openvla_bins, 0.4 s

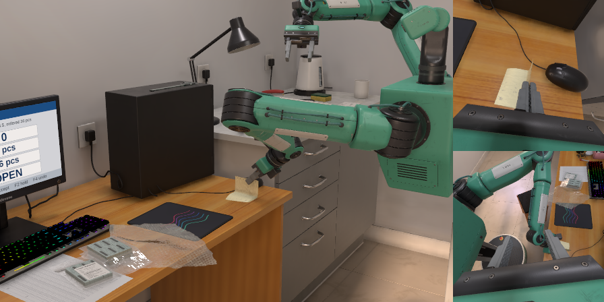R 232 -302 1755, -17 85 -49, -97 -6 23, 60. L 82 100 1863, -59 58 57, 56 -21 80, 2. Camera 652, 0 -97 -26

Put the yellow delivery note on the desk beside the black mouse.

128 128 128 128 128 128 140 128 133 131 128 128 128 0
